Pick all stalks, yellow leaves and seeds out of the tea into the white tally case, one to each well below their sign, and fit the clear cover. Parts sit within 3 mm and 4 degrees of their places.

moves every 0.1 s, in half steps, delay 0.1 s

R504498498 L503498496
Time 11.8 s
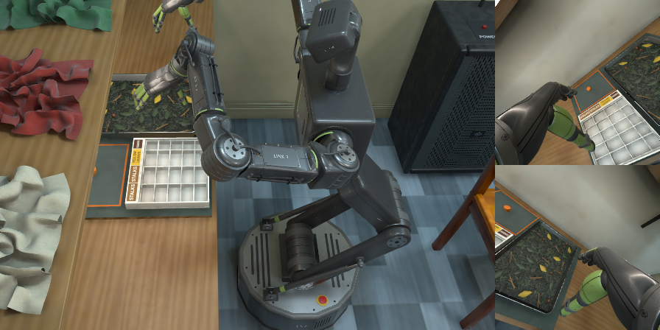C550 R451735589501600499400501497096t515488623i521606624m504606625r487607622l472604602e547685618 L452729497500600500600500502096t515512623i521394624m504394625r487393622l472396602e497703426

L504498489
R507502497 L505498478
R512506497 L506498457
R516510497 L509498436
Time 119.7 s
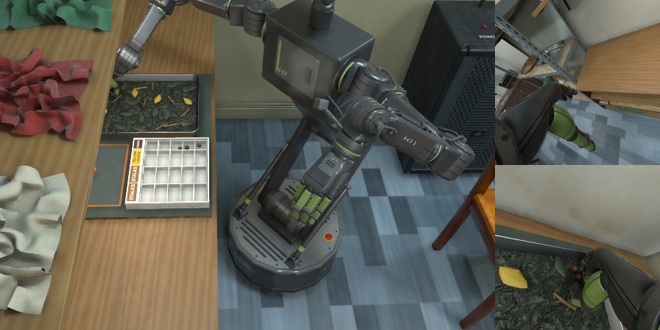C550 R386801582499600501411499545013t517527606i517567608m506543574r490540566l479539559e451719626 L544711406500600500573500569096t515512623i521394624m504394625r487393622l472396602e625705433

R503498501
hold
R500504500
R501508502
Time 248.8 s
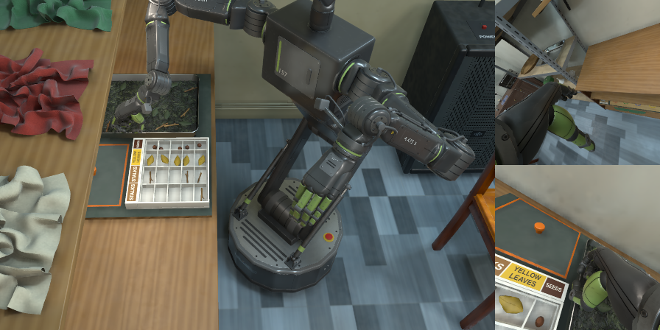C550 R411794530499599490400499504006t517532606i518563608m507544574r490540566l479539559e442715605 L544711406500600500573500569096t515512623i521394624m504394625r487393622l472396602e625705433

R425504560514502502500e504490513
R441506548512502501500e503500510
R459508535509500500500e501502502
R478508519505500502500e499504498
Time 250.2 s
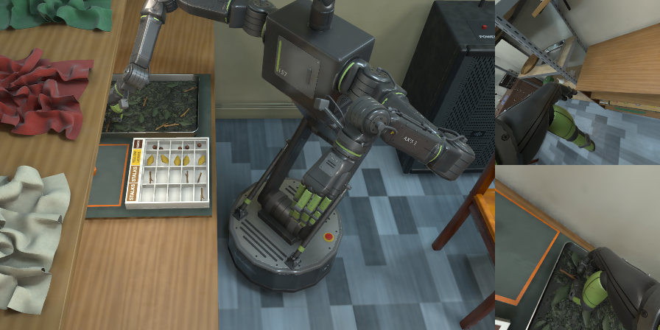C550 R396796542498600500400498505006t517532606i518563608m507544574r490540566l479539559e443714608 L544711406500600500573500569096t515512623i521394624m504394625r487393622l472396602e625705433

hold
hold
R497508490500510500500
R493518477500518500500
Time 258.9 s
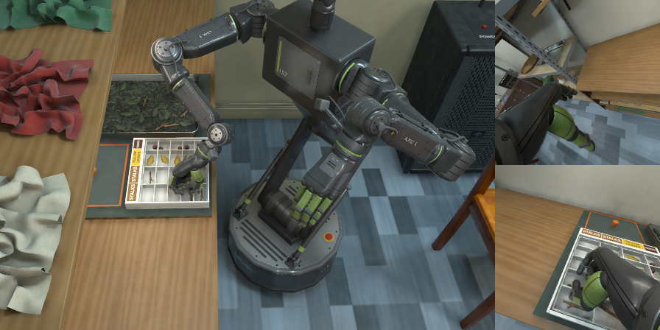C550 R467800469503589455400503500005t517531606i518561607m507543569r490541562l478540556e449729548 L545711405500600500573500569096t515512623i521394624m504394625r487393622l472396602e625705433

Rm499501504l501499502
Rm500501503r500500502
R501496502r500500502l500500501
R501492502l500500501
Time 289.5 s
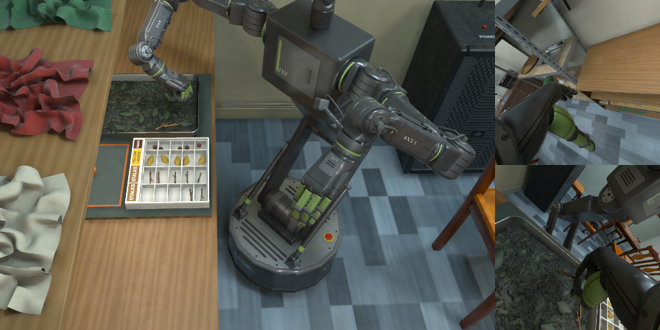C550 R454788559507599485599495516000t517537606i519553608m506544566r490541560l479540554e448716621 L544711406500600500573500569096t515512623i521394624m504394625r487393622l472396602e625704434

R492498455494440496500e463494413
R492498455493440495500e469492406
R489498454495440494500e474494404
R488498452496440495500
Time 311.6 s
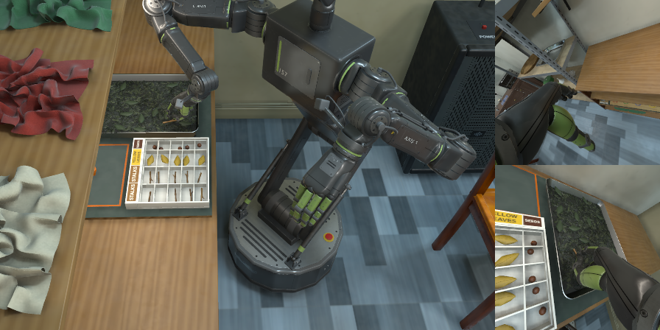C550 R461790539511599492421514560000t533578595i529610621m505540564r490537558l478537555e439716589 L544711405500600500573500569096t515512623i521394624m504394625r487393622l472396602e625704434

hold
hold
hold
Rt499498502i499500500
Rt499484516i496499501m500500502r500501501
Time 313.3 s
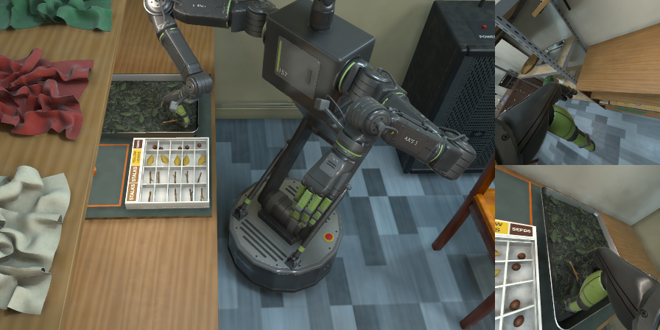C550 R448796548499600501418499557038t515510616i515584620m506543574r490540566l479539559e440718594 L544711406500600500573500569096t515512623i521394624m504394625r487393622l472396602e625704434

R489504510502498504500t501511488i501489485e500496500
Rt501513493i501490492
Rt501511498i501490498
Rt501511499i502488500
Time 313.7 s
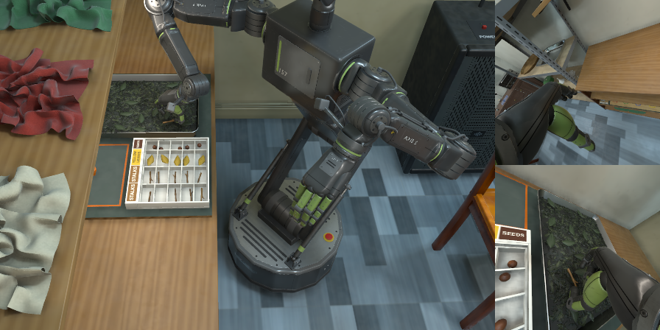C550 R447796548498600501417498556017t517525607i517570608m506543574r490540566l479539559e440717595 L544711405500600500573500569096t515512623i521394624m504394625r487393622l472396602e625704434

Ri501495500
Ri501495500
Ri500499500
Rt500498498i501493497m500500499r500500499l500500499
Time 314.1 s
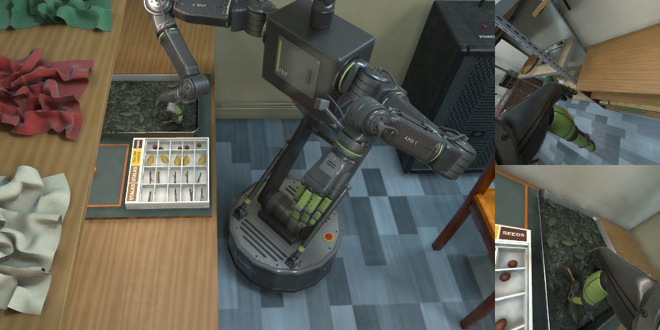C550 R447796548498600501417498556008t517531607i518565608m506543574r490540566l479539559e440717595 L544711406500600500573500569096t515512623i521394624m504394625r487393622l472396602e625704434

Rt500499500i500498500m499500500r500500501l500499500
Rt501504498i501494497m500500499r499500500l500500499
Rt501513496i502489495m500500497r500500498l500500498
Rt500502500i500498500m500501500r500501500l500501500
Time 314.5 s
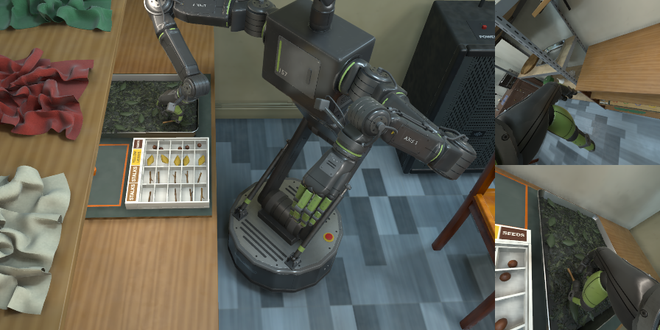C550 R447796548498600501417498556000t518535604i519557605m506543573r490540565l479539558e440717595 L544711406500600500573500569096t515512623i521394624m504394625r487393622l472396602e625704434

Rt500497502i499506503m500500501r500500501l500500501
Ri498508504m500500502
hold
hold
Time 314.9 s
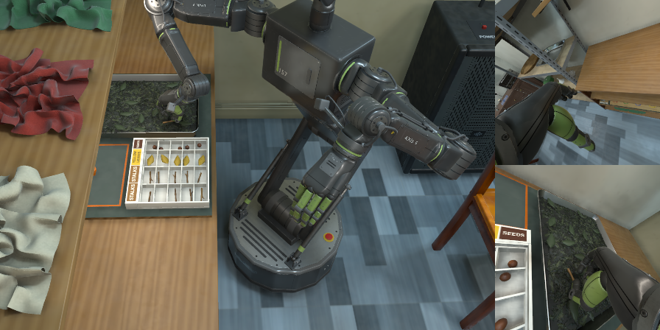C550 R447796548498600501417498556006t518532606i518562608m506543574r490540566l479539559e440717595 L544711406500600500573500569096t515512623i521394624m504394625r487393622l472396602e625704434

R501498502500508500500
R503498501500518500500
R504498500500530500500
R504498500500542500500
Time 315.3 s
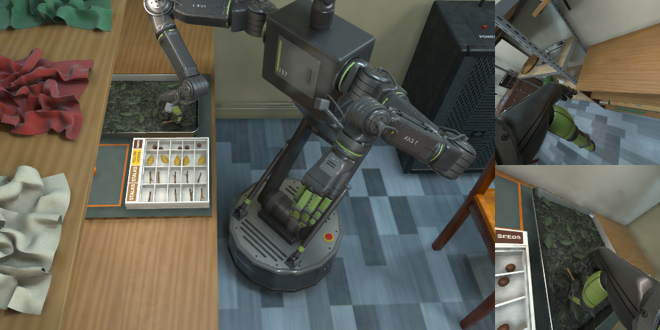C550 R448796547498600501425498567006t518532606i518562608m506543574r490540566l478539559e440718592 L544711406500600500573500569096t515512623i521394624m504394625r487393622l472396602e625704434

R504500500500552500500
R506500499500558500500e496490469
R508498498500560500500
R506496499498558501500
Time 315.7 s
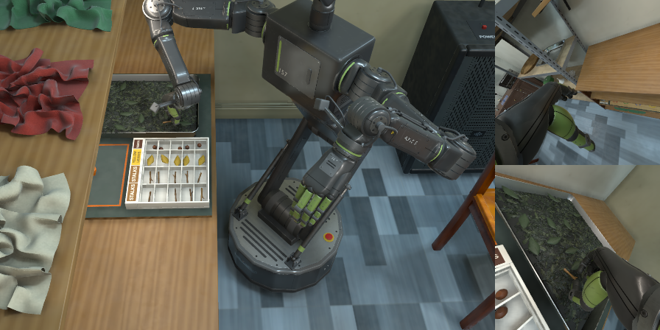C550 R449796547499600502464497593006t518532606i518562608m506543574r490540566l478539559e439718587 L544711405500600500573500569096t515512623i521394624m504394625r487393622l472396602e625704434

R507500501500554500500e499500489
R504500500500548500500e498486486
R502498499498534501500
R503498501499522498500
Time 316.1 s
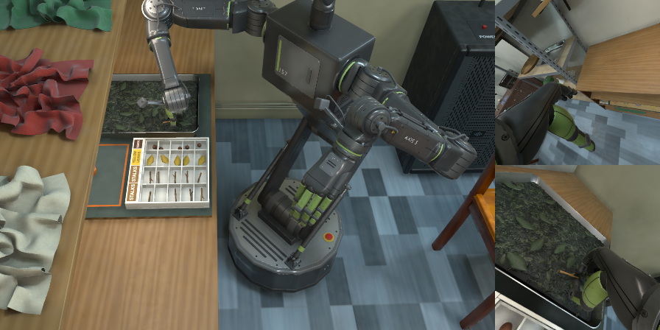C550 R450796546499600502493498600006t518532606i518562608m506543574r490540566l478539559e439717584 L544711405500600500573500569096t515512623i521394624m504394625r487393622l472396602e626704434

R504498503499510498500
hold
hold
R499498503500500500500
hold
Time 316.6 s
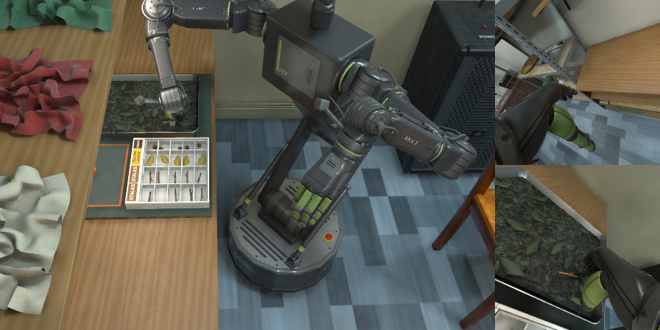C550 R450796546500600502498498600006t518532606i518562608m506543574r490540566l478539559e439717585 L544711406500600500573500569096t515512623i521394624m504394625r487393622l472396602e626704434

R496500502500492500500
R492500502500482500500
R486498502500470500500
R482500504500460500500
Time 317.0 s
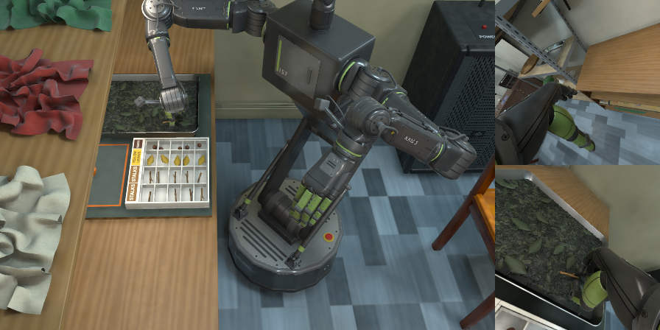C550 R449796546500600502489498599006t518532606i518562608m506543574r490540566l478539559e439717585 L544711405500600500573500569096t515512623i521394624m504394625r487393622l472396602e626704434

R480508505500456500500
R479518503500458500500e501496497
R484524503500468500500
R490522503499478503500
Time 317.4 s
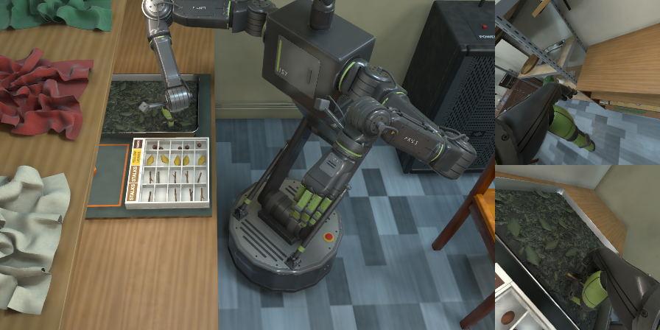C550 R444800547499600502456498590006t518532606i518562608m506543574r490540566l478539559e439716586 L544711406500600500573500569096t515512623i521394624m504394625r487393622l472396602e626704434

R496514502498488501500
R499504503500496500500
hold
Rt499499500
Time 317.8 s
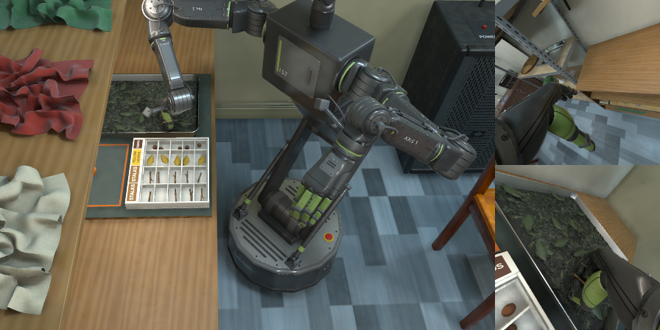C550 R443802547499600502452498587006t518532606i518562608m506543574r490540566l478539559e439717586 L545711406500600500573500569096t515512623i521394624m504394625r487393622l472396602e626704434

Rt499505500i500495500
hold
R501498502t500504500
Ri501495500
Rt500501500
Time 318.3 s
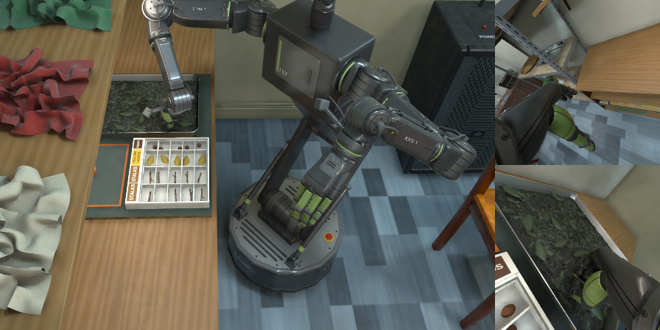C550 R443802547499600502452498588000t517536606i518557608m506543574r490540566l478539559e439717586 L544711406500600500573500569096t515512623i521394624m504394625r487393622l472396602e626704434

Rt500501500i500495500
Rt501499500i500499500
Rt501501499i501498499m500500498r500501498l500500498
Ri500498498m500500497r500500497l501500497
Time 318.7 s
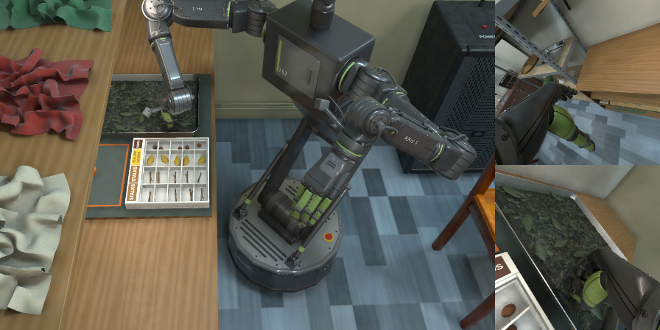C550 R443801547499600502452498588000t518536606i519554608m506543574r490540566l478539559e439717586 L544711406500600500573500569096t515512623i521394624m504394625r487393622l472396602e626704434

Rt500503499i500497499m500500497r500500497
Rm500500497r500500497l501501498
Rm500500497r500500497l500501498
Rm500500497
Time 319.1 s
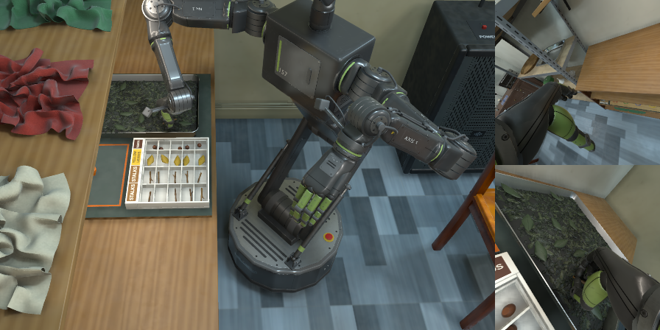C550 R443801547499600502452498588000t518537606i519553608m506544570r490540562l479540556e439717586 L544711406500600500573500569096t515512623i521394624m504394625r487393622l472396602e626704434

Rm500500497r500501498l500501498
hold
hold
R501480488497494504500
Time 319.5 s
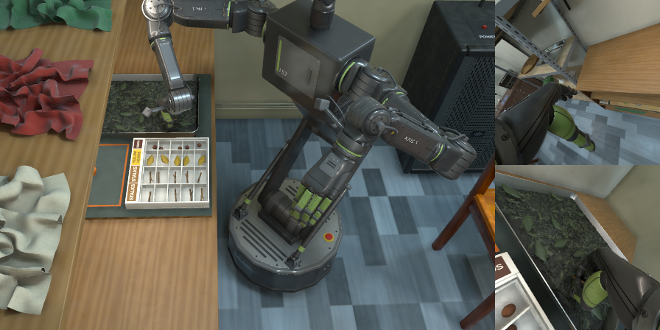C550 R443801547499600502452498588000t518537606i519553608m506544567r490541560l479541554e439717586 L544711405500600500573500569096t515512623i521394624m504394625r487393622l472396602e626704434

R504460471496484506500
R505450446493472508500
R507454426488462512500
R506472411485454514500
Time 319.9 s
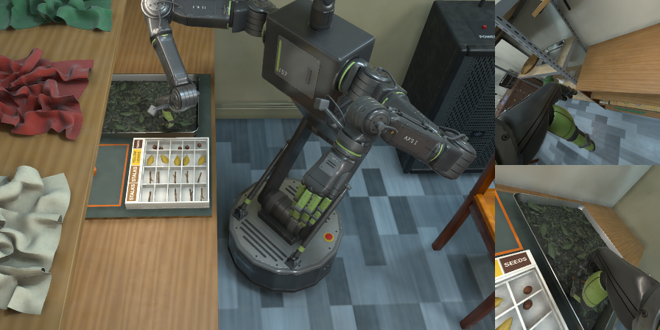C550 R444792535493600495436499577000t518537606i519553608m506544567r490541560l479541554e440712580 L544711406500600500573500569096t515512623i521394624m504394625r487393622l472396602e626704434

R506490402480450514500t500503499i501497498m500501500r500501499
R507498399479448512500
R506498397478446510500
R505500398476444509500e505496473
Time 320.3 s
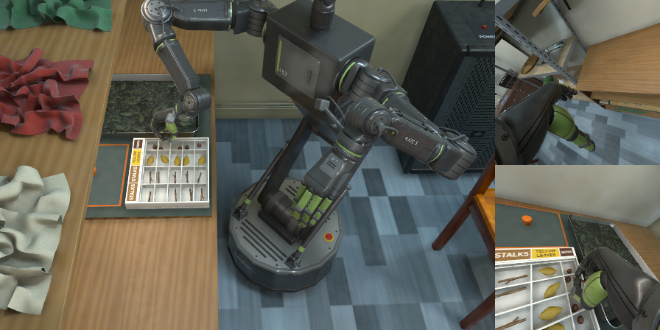C550 R445791512489597477411501547000t518537606i519553608m506544566r490542559l479541554e441711571 L544711405500600500573500569096t515512623i521394624m504394625r487393622l472396602e626704434

R504500401475446508500
R501498409478452504500
R499500419480456501500
R498500441485466501500
